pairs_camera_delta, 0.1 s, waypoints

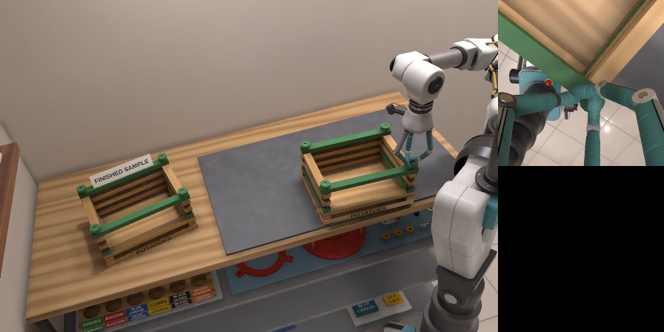R 473 -2 1389, 11 74 66, 93 -31 20, 12, tips 0 -6 196, 5 -10 194, 20 6 188. Base. Camera 1144, -11 -74 -66

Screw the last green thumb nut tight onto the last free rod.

position x=+2 y=+0 z=+2 rotation rx=+1.8 ry=+13.4 rz=+12.1 grip=-11 thumb thumb_x=+0 thumb_y=-8 thumb_z=+3 index index_x=-1 index_y=+13 index_z=+5 middle middle_x=-22 middle_y=-4 middle_z=+11 | base forward=+0 left=+0 turn_left=+0.0
